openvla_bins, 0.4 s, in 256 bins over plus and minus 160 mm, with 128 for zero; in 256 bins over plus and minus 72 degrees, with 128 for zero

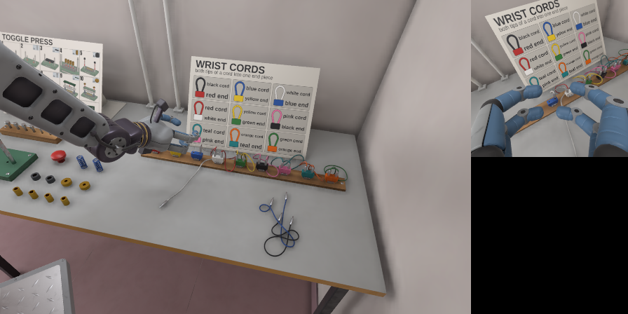R -149 -70 747, 43 -13 89, 79 53 -31, 40, tips 19 -17 131, 18 39 140, -18 17 131, -18 -17 131. Camera 622, 3 -74 -67

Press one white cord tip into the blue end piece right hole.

113 142 102 102 110 137 74 128 128 128 128 125 124 128 128 128 128 128 128
